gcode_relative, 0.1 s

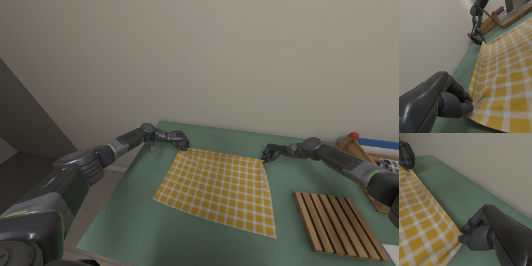R 585 -204 35, -21 38 -90, 87 49 0, 0, tips 15 39 125, 20 50 125, 4 48 126, -13 47 122, -28 49 109. L 585 206 33, 16 -37 -91, -37 84 -41, 0, tips 15 -36 126, 21 -48 125, 4 -50 127, -13 -47 122, -28 -49 109. Base. Head 12 42. Camera 75 18 631, 73 16 -67, 21 -98 0

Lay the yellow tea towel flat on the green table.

T1 G91 G1 X0.0 Y0.0 Z0.0 A0.0 B0.0 C0.0 S0.4
T1 M100 (thumb) -0.3 -6.4 2.6
T1 M100 (index) 0.6 6.1 2.6
T1 M100 (middle) -0.4 6.8 1.8
T1 M100 (ring) 0.0 4.5 1.0
T1 M100 (little) -1.1 4.0 1.0
T2 M100 (thumb) -0.7 7.7 2.9
T2 M100 (index) 1.4 -6.8 3.0
T2 M100 (middle) -1.2 -5.9 1.1
T2 M100 (ring) 0.0 -5.1 0.0
T2 M100 (little) -1.1 -5.0 1.0
